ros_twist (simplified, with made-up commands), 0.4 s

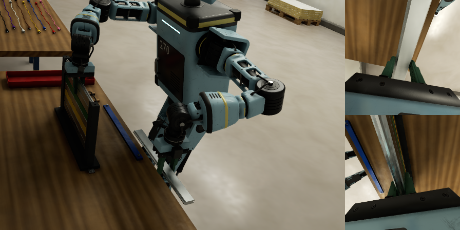R 499 3 235, -1 0 -100, 100 1 -1, 14. L 339 529 206, 0 0 -100, -100 -2 0, 38. Base. Camera 889 1297 946, -49 -72 -49, -87 46 20

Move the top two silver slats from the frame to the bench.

right_twist: {linear: {x: 0.000, y: 0.000, z: 0.062}, angular: {x: 0.00, y: 0.00, z: -0.01}}
right_gripper: {position: 0.000}
left_twist: {linear: {x: 0.000, y: 0.000, z: 0.000}, angular: {x: 0.00, y: 0.00, z: 0.00}}
left_gripper: {position: 0.000}
cmd_vel: {linear: {x: 0.000, y: 0.000}, angular: {z: 0.000}}
